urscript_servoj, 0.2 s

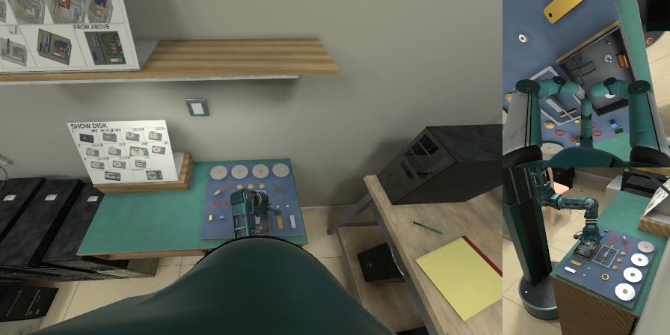R joints -14 1 100 -36 -83 -117, 421 22 923, 0 0 -100, -64 77 0, 21, tips 0 -21 136, 14 8 136, -16 9 137. Torso joints 845. Base. Head 7 54. Camera 103 9 1730, 58 7 -81, 12 -99 0
servoj([-0.2521, 0.0224, 1.7384, -0.6239, -1.4484, -2.0341])
rq_move(220)
set_thumb([0.000, -0.021, 0.136])
set_index([0.014, 0.008, 0.136])
set_middle([-0.016, 0.009, 0.137])
set_torso([0.845])
set_base([0.000, 0.000, 0.0000])
set_head([0.1218, 0.9430])

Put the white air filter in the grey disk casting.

servoj([-0.2508, 0.0244, 1.7349, -0.6276, -1.4438, -2.0337])
rq_move(224)
set_thumb([0.000, -0.019, 0.135])
set_index([0.013, 0.008, 0.136])
set_middle([-0.014, 0.007, 0.136])
set_base([0.000, 0.000, -0.0005])
